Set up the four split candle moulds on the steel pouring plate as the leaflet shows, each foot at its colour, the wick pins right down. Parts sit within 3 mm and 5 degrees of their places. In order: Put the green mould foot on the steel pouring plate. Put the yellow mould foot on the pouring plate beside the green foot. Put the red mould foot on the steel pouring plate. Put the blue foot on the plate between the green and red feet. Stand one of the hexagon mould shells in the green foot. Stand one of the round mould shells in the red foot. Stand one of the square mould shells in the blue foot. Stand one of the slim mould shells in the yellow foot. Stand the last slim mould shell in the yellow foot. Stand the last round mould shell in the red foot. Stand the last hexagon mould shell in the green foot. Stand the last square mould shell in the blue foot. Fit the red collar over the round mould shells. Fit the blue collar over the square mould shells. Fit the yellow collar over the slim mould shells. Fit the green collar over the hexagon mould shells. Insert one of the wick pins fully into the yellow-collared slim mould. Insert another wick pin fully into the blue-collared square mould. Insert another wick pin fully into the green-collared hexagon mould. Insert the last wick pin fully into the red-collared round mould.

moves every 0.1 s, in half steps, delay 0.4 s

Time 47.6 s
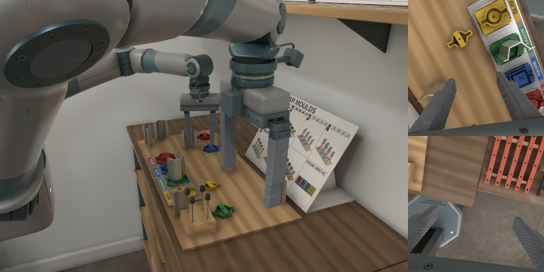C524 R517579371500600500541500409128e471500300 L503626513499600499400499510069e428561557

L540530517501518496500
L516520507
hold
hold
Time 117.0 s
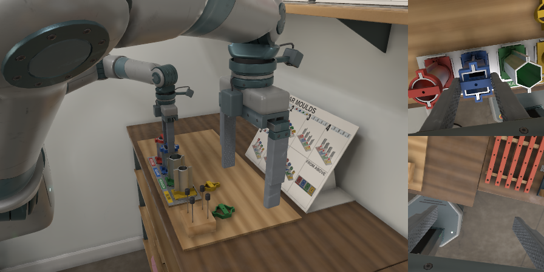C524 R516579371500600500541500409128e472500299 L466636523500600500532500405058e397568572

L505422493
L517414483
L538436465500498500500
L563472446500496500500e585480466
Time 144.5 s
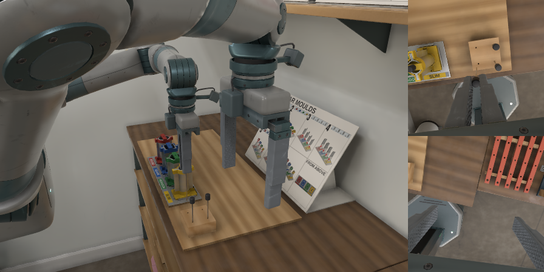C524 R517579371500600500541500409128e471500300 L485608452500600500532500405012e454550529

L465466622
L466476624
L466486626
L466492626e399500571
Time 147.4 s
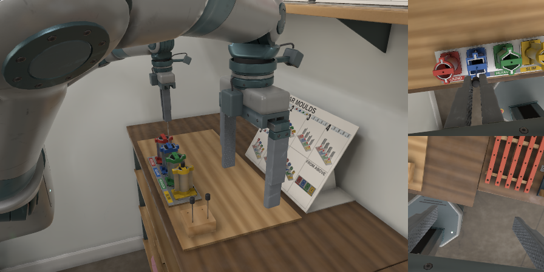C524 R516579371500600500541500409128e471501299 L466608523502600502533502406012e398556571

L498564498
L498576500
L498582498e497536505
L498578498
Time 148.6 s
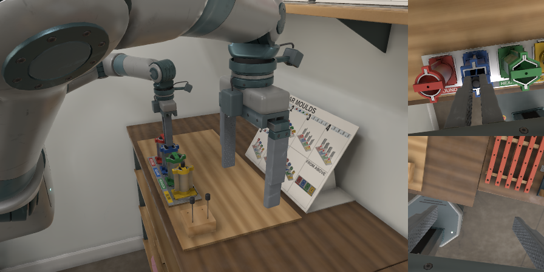C524 R516579371500600500541500409128e471501299 L466631523502600502533501406012e397566572

hold
hold
L500492498
L501468496
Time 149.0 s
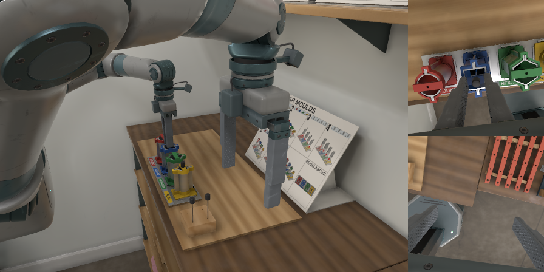C524 R517579371500600500541500409128e471501300 L466632523502600502533501406029e397567572

L504444487
L515434457
L527442426
L540460397e598470460
L546476382498500502500e612472447
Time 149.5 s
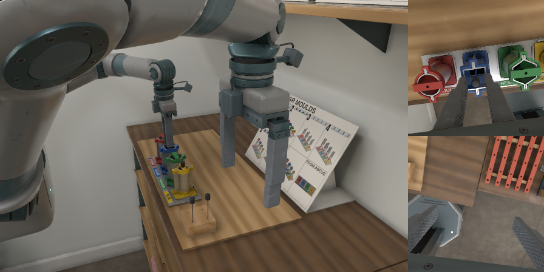C524 R516579371500600500541500409128e471501300 L467627522502600502533501406029e398565572

L549490375e615482440
L549498375e612488435
L547504376
L547508376
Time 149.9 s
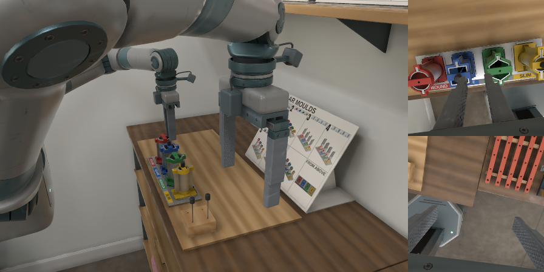C524 R516579371500600500541500409128e471501300 L472619509502600502533502406029e413559565

L548510373
L549510375
L549512375498500500500
L547512376e584502401
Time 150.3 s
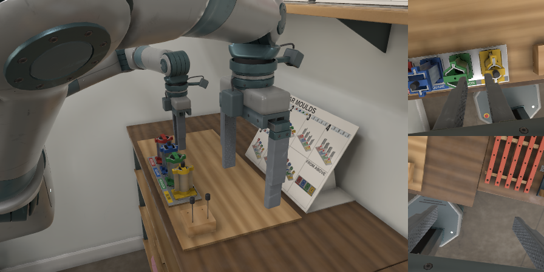C524 R517579371500600500541500409128e471501300 L481619487500600502533502406029e434557552

L545514378496502499500
L544514382
L537520402498500498500
L527520426
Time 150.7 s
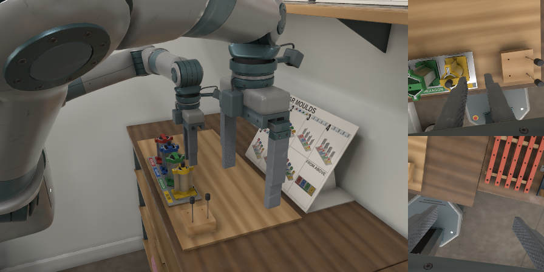C524 R517579371500600500541500409128e471501300 L492622461500600502533502406029e451557535

L515514459
L505506483
hold
hold
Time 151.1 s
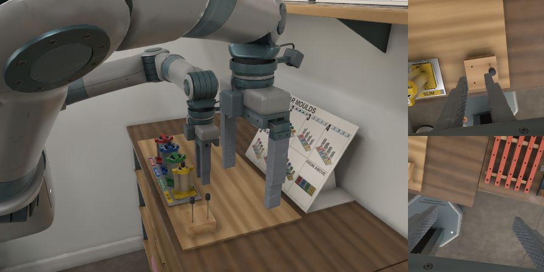C524 R517579371500600500541500409128e471501300 L499625444500600501533501406029e462559518

hold
L498514500
L498530500
L496538501
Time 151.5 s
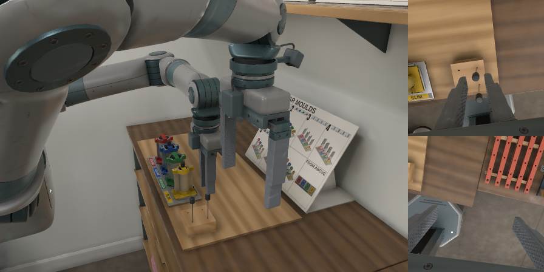C524 R517579371500600500541500409128e471501300 L500626440500600500533500406029e463560517

L496532503
L496520503
hold
hold
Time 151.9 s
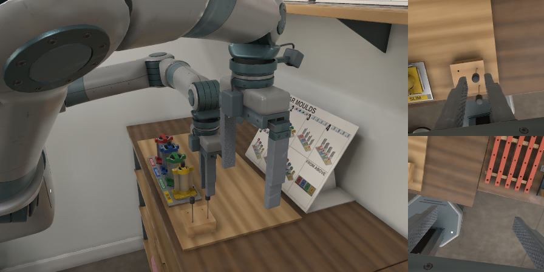C524 R517579371500600500541500409128e471501300 L500630440500600500533500406029e463563517

L498498500
hold
L498498500500500500479
hold
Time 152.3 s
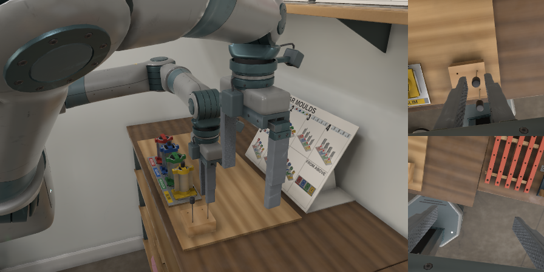C524 R517579371500600500541500409128e471501300 L500633440500600500533500406029e463564517

hold
hold
L498494500500500500495
L498468500
L496434503500500500504
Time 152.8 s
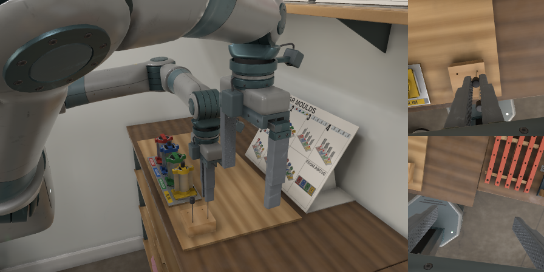C524 R517579371500600500541500409128e471501300 L500633440500600500533500406012e463564517

L495402507e492436501
L491384516
L480384538
L471396562
L461416588
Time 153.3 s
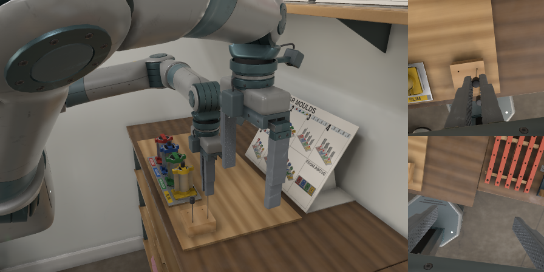C524 R517579371500600500541500409128e471501300 L500621441500600500533500406012e463559517

L455432602
L451448611
L448458615
L448468617
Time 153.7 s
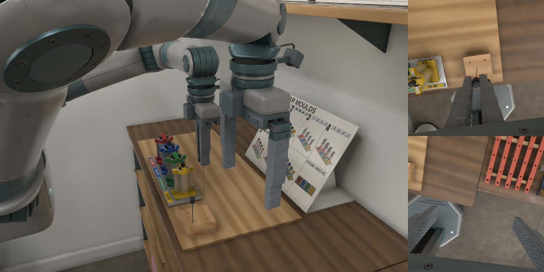C524 R517579371500600500541500409128e471501300 L495604452500600500533500406012e456547525

L446474619
L446484619e410508585
L446494619e407510580
L451512613
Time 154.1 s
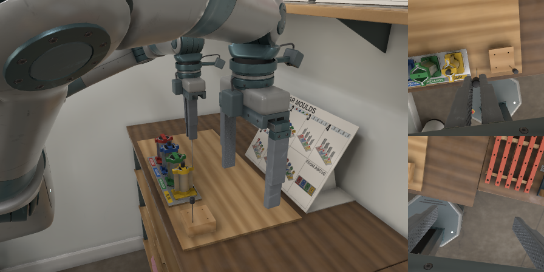C524 R517579371500600500541500409128e471501299 L487597470501600500533500406012e443545541

L457532597
L468550569
L481554540
L491538516
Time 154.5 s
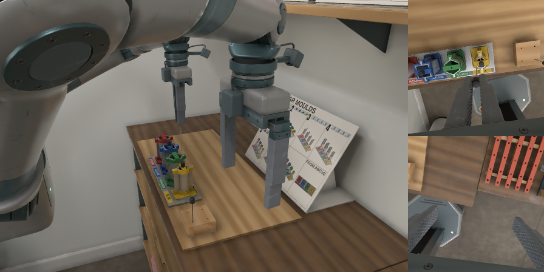C524 R516579371500600500541500409128e471501299 L477597494500600500533500406012e426547556

L496518503500500500500
hold
hold
hold
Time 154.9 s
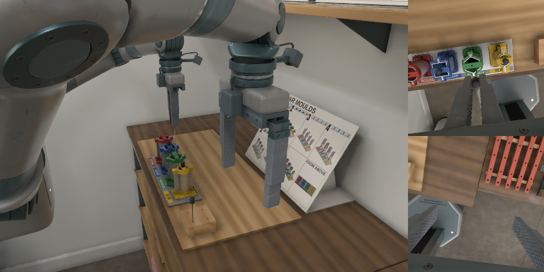C524 R517579371500600500541500409128e471501299 L474605501500600500533500406012e418554562

L496500509502500498500
L494502513504500497500
L494502513504500497500
L496502509
L497504505
